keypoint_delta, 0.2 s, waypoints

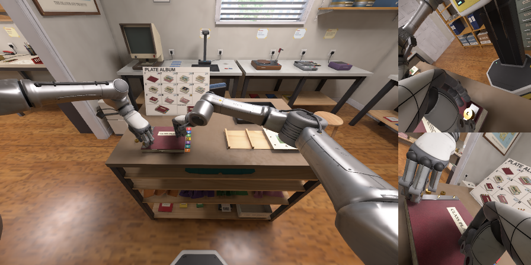R -109 473 499, -18 98 1, -63 -12 77, 0, tips 22 48 87, 18 53 135, 7 47 80, -11 44 72. L -264 461 443, 1 100 1, -87 0 50, 34, tips 14 -26 134, 26 -76 136, 7 -76 135, -11 -43 71. Base. Head 0 42. Camera 517, 0 67 74, 100 0 0

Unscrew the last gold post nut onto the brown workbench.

R500508501502501498502501498t500500501i497511502m500500500r500500500 L501504503519500513477500483t501497500i500504500m500504500r500500500 B500501500 E501500
